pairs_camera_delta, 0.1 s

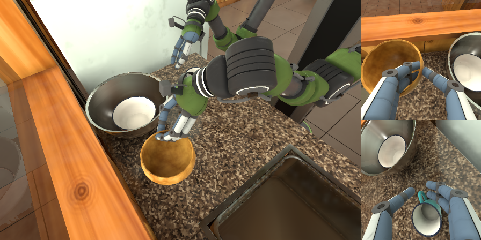R -12 -209 677, -42 78 47, -18 -58 80, 23, tips 0 -21 145, 12 19 147, -12 19 146. L -41 30 434, -55 72 42, -42 -68 60, 0, tips 0 10 144, 12 -7 146, -12 -6 146. Camera 1374, -4 -60 -80

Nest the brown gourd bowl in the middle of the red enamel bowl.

R: position x=+0 y=+0 z=+0 grip=+1 thumb thumb_x=+0 thumb_y=+0 thumb_z=+0 index index_x=+0 index_y=+0 index_z=+0 middle middle_x=+0 middle_y=+0 middle_z=+0 | L: position x=-37 y=-59 z=+19 rotation rx=+0.1 ry=+1.9 rz=+2.4 thumb thumb_x=+0 thumb_y=-17 thumb_z=-9 index index_x=+0 index_y=+15 index_z=-8 middle middle_x=+0 middle_y=+14 middle_z=-7
